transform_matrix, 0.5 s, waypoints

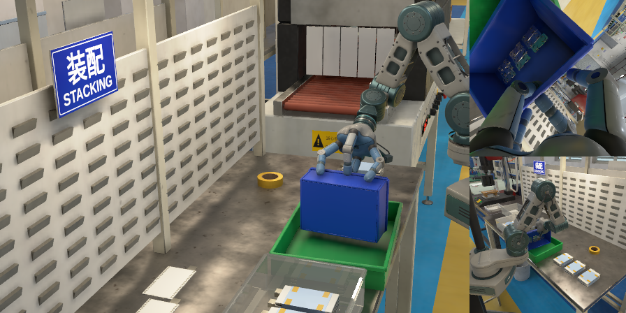R 241 429 189, -59 70 -41, -26 32 91, 0, tips 0 -24 162, 60 0 158, 0 -16 131, -60 0 158. Camera -1061 1269 798, 87 -36 -34, -40 -92 -3
matrix: -0.768 -0.261 -0.585 0.241 -0.641 0.318 0.699 0.429 0.003 0.912 -0.411 0.189; gripper: 0.000; thumb: 0.000 -0.024 0.162; index: 0.060 0.000 0.158; middle: 0.000 -0.016 0.131; ring: -0.060 0.000 0.158

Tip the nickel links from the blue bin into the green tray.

matrix: -0.768 -0.150 -0.623 0.259 -0.640 0.186 0.745 0.407 0.004 0.971 -0.239 0.192; thumb: 0.000 -0.002 0.153; middle: 0.000 -0.022 0.127
